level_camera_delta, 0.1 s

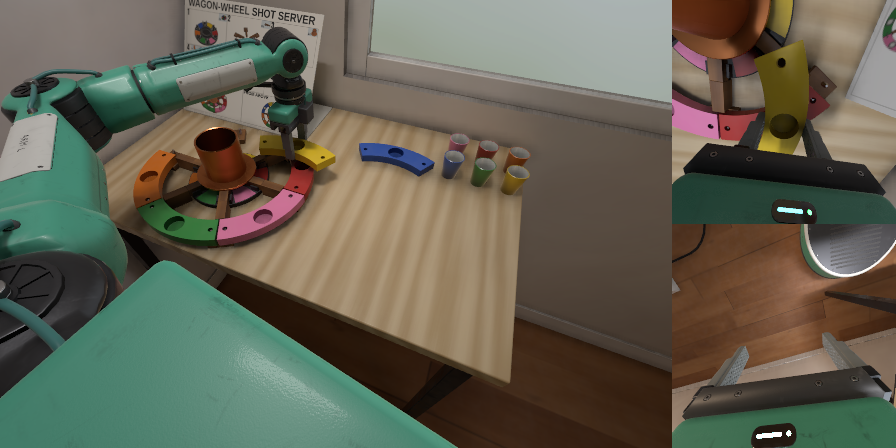R 548 348 -81, 0 100 0, -85 0 52, 110. L -94 448 608, 1 100 -1, 40 0 92, 53. Base. Head 32 50. Camera 1316, 0 77 64, 100 0 0

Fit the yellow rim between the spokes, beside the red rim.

R500500500 L463500551501500500490 B500500500
